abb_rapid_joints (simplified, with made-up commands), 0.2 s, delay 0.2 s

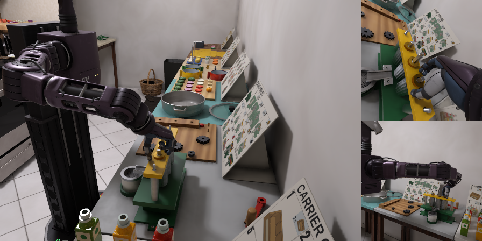R joints 94 53 -103 71 125 -56 -54, 572 -256 1009, 0 0 -100, 51 86 0, 45, tips 13 10 104, 20 69 105, 5 67 105, -8 34 52, -18 33 49. Torso joints 703. Base. Camera 863 -798 1408, -35 83 -43, 92 39 2
MoveAbsJ [94.3,53.1,-103.2,70.8,125.0,-56.4,-53.6], v10, fine, tool0;
g_MoveTo 45.4;
Set_thumb [12.8,10.3,104.1];
Set_index [19.7,68.9,105.1];
Set_middle [5.2,67.5,104.8];
Set_ring [-8.1,34.0,52.5];
Set_little [-17.8,33.1,48.7];
Set_torso [702.6];
Set_base [0.0,0.0,0.0];

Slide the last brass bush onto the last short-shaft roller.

MoveAbsJ [95.1,53.2,-102.9,70.9,124.8,-57.2,-53.0], v20, fine, tool0;
g_MoveTo 18.8;
Set_thumb [13.3,22.8,102.4];
Set_index [19.2,62.5,104.6];
Set_middle [5.2,61.9,103.8];
Set_ring [-8.1,34.0,53.7];
Set_little [-18.0,33.1,48.6];
Set_base [0.1,0.1,0.0];
